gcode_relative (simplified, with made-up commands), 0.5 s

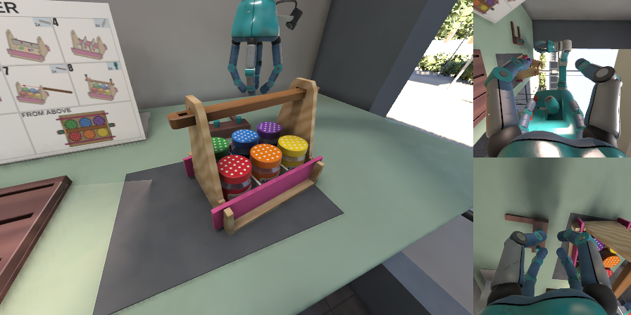R 458 -205 99, -1 -1 -100, -79 61 0, 26, tips 0 -20 123, 20 0 123, 0 19 123, -20 0 124. L 388 290 213, 18 -98 -1, 70 12 70, 91, tips 0 53 123, 52 0 123, 0 -52 124, -53 0 123. Base. Head -24 38. Camera 156 -35 184, 72 -32 -62, -40 -92 0

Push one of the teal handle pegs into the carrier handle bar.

T1 G91 G1 X19.7 Y14.8 Z-41.6 A0.4 B0.2 C0.0 S27.9
T1 M100 (index) -1.5 0.0 -0.4
T2 G91 G1 X0.0 Y0.0 Z0.0 A0.0 B0.0 C0.0 S92.0
